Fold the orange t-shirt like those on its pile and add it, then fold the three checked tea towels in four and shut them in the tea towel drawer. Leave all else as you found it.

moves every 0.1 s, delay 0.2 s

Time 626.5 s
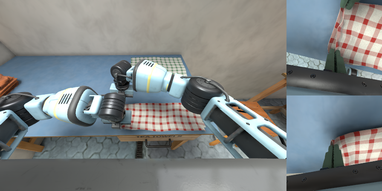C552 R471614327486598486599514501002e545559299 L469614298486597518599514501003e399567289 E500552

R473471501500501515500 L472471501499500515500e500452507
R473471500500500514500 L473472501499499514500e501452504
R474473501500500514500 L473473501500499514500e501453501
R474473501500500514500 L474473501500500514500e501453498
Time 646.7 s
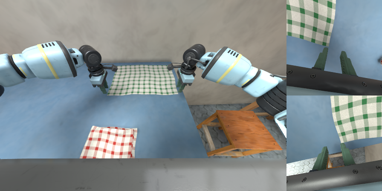C552 R555609349500600499499501600033e604555290 L444609347500600499501499400033e392538290 E500552

R500521508 L499521507
R500510504 L500510504
L500503501
hold
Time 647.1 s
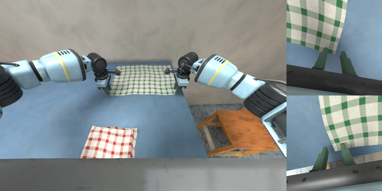C552 R555619354500600500499500600033e599559292 L444619352500600500501500400033e398544293 E500552

hold
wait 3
L499499500
hold
hold
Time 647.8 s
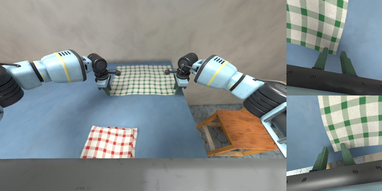C552 R555619354500600500499500600033e599560292 L444619352500600500501500400033e399544294 E500552

hold
R500503500 L501503500
R501506501501500500500 L501506501
R502510502 L501510501501500500500
R502510502501500500500 L501511501
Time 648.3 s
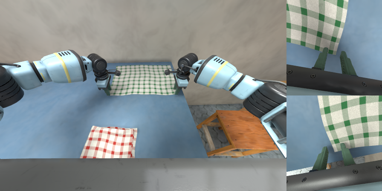C552 R555620354500600500499500600033e599560292 L444620352500600500501500400033e399544294 E500552

R501509501501500500500 L501509501501500499500
R501506501 L500506501
R501504501 L500503501
hold
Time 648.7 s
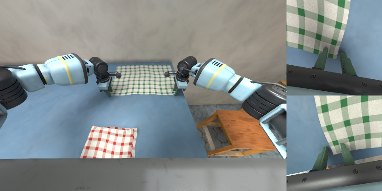C552 R555624355500600502499498600033e599562291 L444624353500600501501501400033e399547294 E500552

L500500500
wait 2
R500501500 L500502500501500501500
R501502500 L500503500
R501503500 L500503499
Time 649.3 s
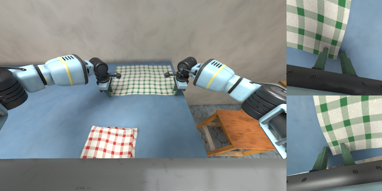C552 R556625355500600502499498600033e598562291 L444624353501600501501501400033e399547294 E500552

R500504500500500500496 L500503500500500500496
R500504501 L500503501
R500504502500500500494 L500503502500500500494
R500503503 L500503503
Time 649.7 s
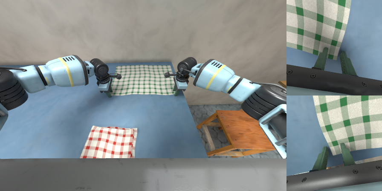C551 R556625356500600502499498600029e598562292 L444625353500600503501503400029e399548294 E500552

R500503503500500500493 L500503504500500500493
R500503503 L500503504
R501503504501500500493 L500503503500500500493
R501503504 L499503503
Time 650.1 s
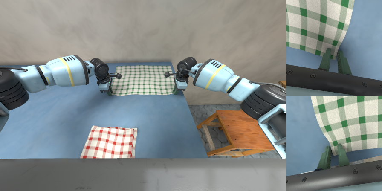C551 R556625357500600503499497600018e598562292 L444625354500600503501503400018e400548294 E500552

R501504504501500500494 L499503504500500500494
R501504505500500500494 L499503505501500501494
R502504505 L500504505
hold
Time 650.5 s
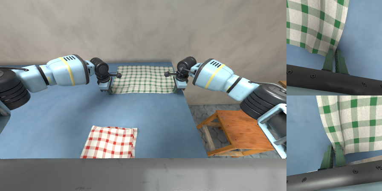C551 R555625358500600504499496600007e597562292 L444625355500600504501504400006e400548295 E500552

R501504502500500500495 L500503501499500500495
hold
R501503501
hold
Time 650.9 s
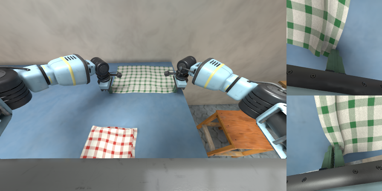C551 R556625359500600504499496600005e596562293 L444625357500600504501504400000e401548295 E500552

hold
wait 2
R501504500496500500500 L499503500496500500500
R501504499493501499500 L499503499492500500500
R500504494494501499500 L500503494
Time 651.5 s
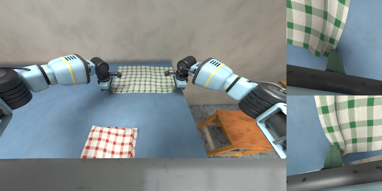C551 R556625359500600504499496600000e596562293 L444625357500600504501504400000e401548295 E500552

R501504487 L500503487
R501504483 L499503483499501501500
R501504483 L500503483
R501504489 L500503490499500500500
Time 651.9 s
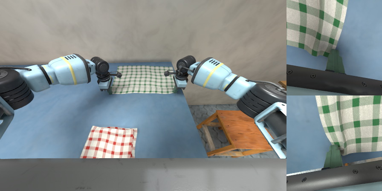C552 R556624356500600498500502600000e595562293 L444625353500600498501498400000e402549295 E500552

R501503495499500500510 L499502496499500500510
R500498499500500500500 L499497499500500500500
R500492500501500500534 L499492500501500500531
R500491506502500500500 L500491506502500500500
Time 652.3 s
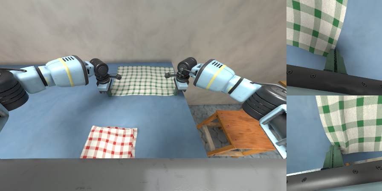C552 R556624352500600497500503600007e599562291 L444625350500600497500497400010e399548294 E500552

R501493510502500500500 L501493510502500500500
R500497508 L501497508
L500499503
hold
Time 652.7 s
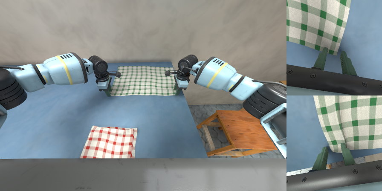C552 R556621355500600500500500600034e599561292 L444622352500600500500500400034e399547294 E500552

R500500500
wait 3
R499503499 L501503500
R499506498500500500497 L503506499
R499508497 L504508499
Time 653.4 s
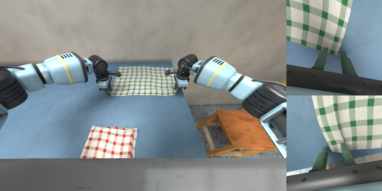C552 R556621355500600500500500600034e598561292 L444622353500600500500500400034e399547294 E500552

R499508497 L503507499
L502504499
hold
hold
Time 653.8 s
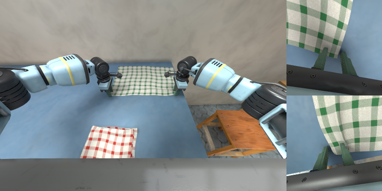C552 R555624354500600500500500600031e598562291 L445624352500600500500500400034e400548294 E500552

L500501500
hold
hold
hold
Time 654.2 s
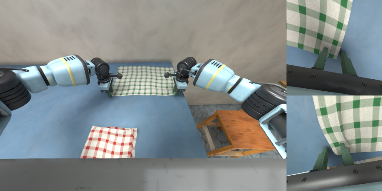C552 R555624354500600500500500600031e598562291 L445625352500600500500500400034e400549294 E500552

R500501500
R500502500 L500501500
R500503500 L500502500
R500504499 L500503500
L500503500
hold
R500504500499500500495 L500503501499500500495
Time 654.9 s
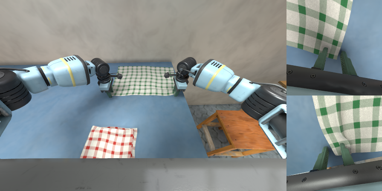C551 R555625354500600501500499600031e598562291 L445625352500600500500500400034e400549294 E500552

R500504502 L500503502
R500503502499500500494 L500503503500500500490
R500503502 L500503503
R500503502499500500494 L500503503499500500493
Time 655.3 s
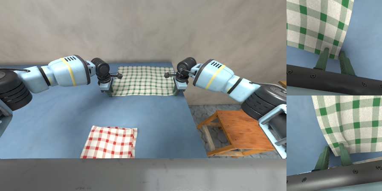C551 R555625355500600501500499600026e598562292 L445625353500600500500500400029e401549295 E500552

R500503503 L500503504
R500503503499500500496 L500503504500500500494
R501504504 L499503504
R501503504500500500494 L499503504500500501494
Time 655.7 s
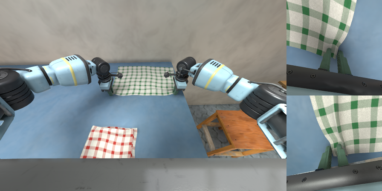C551 R555625355500600500500500600016e597562292 L446625354500600500500500400017e402549295 E500552

R500503504500500500494 L499503504499500501494
R500503503 L500503503
R501503502 L499503502500499500495
hold
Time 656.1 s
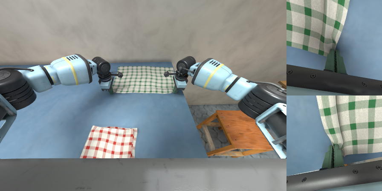C551 R555625357500600500500500600003e596562293 L446625356500600500500500400002e403550296 E500552

L499503501500500500500
R501504501
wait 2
R501498496 L500497496
R500492491 L500490490
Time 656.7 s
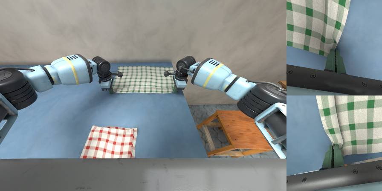C551 R555625357500600500500500600003e596562293 L446625356500600500501500400001e403550296 E500552

R500485484499499500495 L500483483499500500500
R500481477498499500500 L500480477498500500500
R500481473497500500500 L501481473497500500500
R500482472497500500500 L501483472497500500500
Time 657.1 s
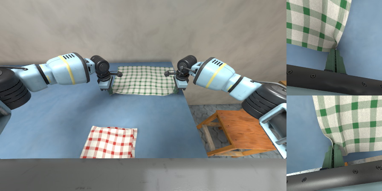C552 R555621353500600499499501600002e599561291 L446621352500600499500499400001e399547294 E500552

R500483471497500500500 L501485471496499500500
R500484469496500500500 L500484470496499500500e485489491
R501485469496500500500 L500485469496500500500e486488491
R501485469496500500500 L500485469497500500500
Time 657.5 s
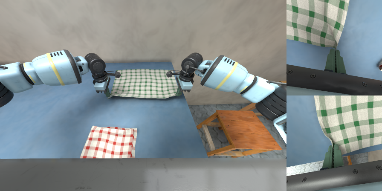C552 R555614341500600496499504600002e607558287 L446613340500600495501495400001e392543290 E500552

R500484470496500500500 L501485469497500500500
R500485469496500500500 L500485470496500500500
R500484470496500500500 L501484471496500500500
R500484471496500500500 L500484471496500500500
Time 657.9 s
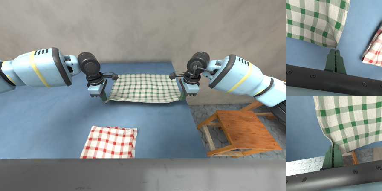C552 R555607328500600491499509600002e613556284 L446607326500600491501491400001e386539286 E500552

R501483471496500500500 L500484470496500500500
R501484471496500500500 L500484470496500500500e492491492
R501484471496500500500 L501483471496500500500e492490492
R500484470496500500500 L501483471496500500500e492493492
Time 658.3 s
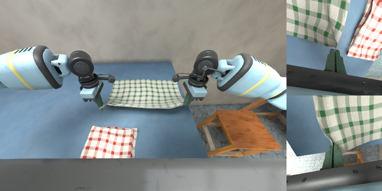C552 R555600315500599486499514599002e618554280 L446600314500599486501486401001e381537282 E500552

R500483470496500500500 L500484471496500500500e491493491
R500483471496500500500 L500484471496500500500
R501483471496500500500 L500484470496500500500
R501485472496500499500e507486495 L501484471497500499500
